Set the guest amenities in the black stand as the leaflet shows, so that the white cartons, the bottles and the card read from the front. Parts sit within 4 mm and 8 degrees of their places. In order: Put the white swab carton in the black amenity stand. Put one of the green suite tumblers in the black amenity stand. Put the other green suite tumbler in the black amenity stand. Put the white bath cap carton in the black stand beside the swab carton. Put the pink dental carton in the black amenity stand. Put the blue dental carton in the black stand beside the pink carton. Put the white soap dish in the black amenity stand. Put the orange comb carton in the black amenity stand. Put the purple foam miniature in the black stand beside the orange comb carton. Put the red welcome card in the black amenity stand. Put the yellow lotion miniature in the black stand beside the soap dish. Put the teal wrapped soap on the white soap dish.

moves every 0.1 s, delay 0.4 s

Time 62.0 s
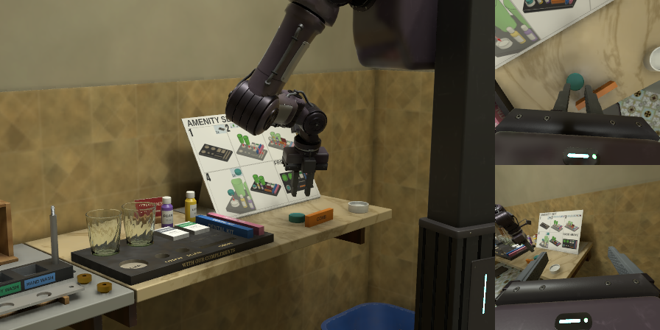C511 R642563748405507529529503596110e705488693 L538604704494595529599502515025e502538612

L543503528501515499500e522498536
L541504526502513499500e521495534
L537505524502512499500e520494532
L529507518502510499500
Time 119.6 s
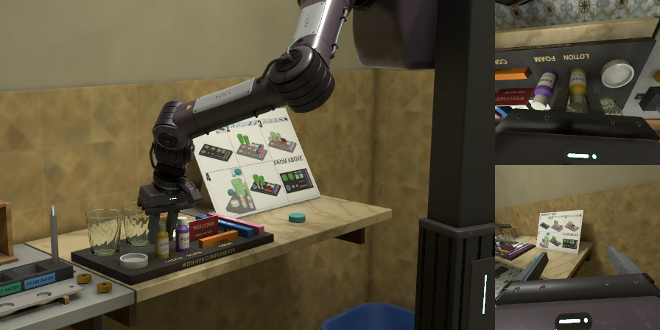C511 R642563748405507529529503596110e705488693 L451609614481595526419500441029e522519554

hold
hold
L500491499
L500480499
L501470500
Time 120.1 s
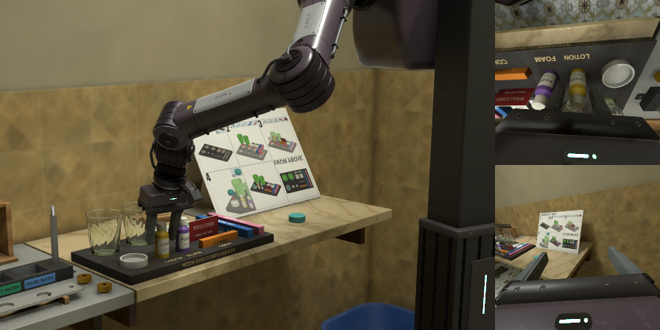C511 R642563748405507529529503596110e705488693 L451609614481595526419500441044e522519554

L505466503500501500500
L516472517500503500500
L528482530500505499500
L534491537500507499500
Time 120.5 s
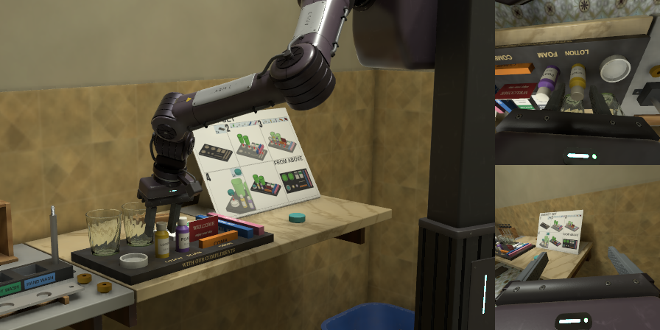C511 R642563748405507529529503596110e705488693 L451599614481595526419500441044e522517552

L535498539499507500500
L535503539499507500500
L535504538500507500500
L535505538500507499500
